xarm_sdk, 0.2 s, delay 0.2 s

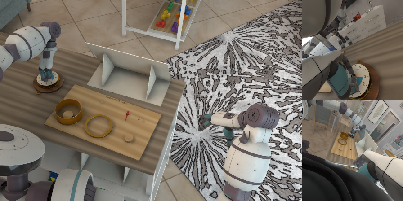R 417 -698 1084, 0 1 -100, 64 77 1, 119, tips 21 -14 152, 30 130 154, 6 130 154. L 852 118 900, -6 -1 -100, 100 5 -6, 4, tips 29 -39 134, 28 -71 136, 9 -56 78. Base. Camera -320 -405 2143, 65 -2 -76, 4 -100 6
right.set_servo_cartesian([417.1, -697.6, 1083.9, 179.6, -0.3, 140.2])
right.set_gripper_position(850)
right.move_thumb(21.4, -13.7, 151.9)
right.move_index(29.9, 129.7, 153.6)
right.move_middle(5.8, 130.3, 154.5)
left.set_servo_cartesian([851.5, 118.4, 899.9, -176.8, 0.2, 93.0])
left.set_gripper_position(29)
left.move_thumb(28.8, -39.3, 133.8)
left.move_index(28.0, -71.2, 136.2)
left.move_middle(9.0, -56.2, 78.5)
base.move(0.0, 0.0, 0.0)

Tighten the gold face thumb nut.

right.set_servo_cartesian([417.7, -698.1, 1083.2, 179.6, -0.3, 140.2])
right.move_thumb(21.2, -13.5, 151.9)
right.move_index(30.0, 129.5, 153.6)
right.move_middle(5.7, 130.2, 154.5)
left.set_servo_cartesian([851.0, 122.0, 895.9, -176.9, 0.4, 77.0])
left.set_gripper_position(0)
left.move_thumb(25.3, -59.3, 123.8)
left.move_index(30.9, -50.5, 122.8)
left.move_middle(9.0, -55.8, 78.8)
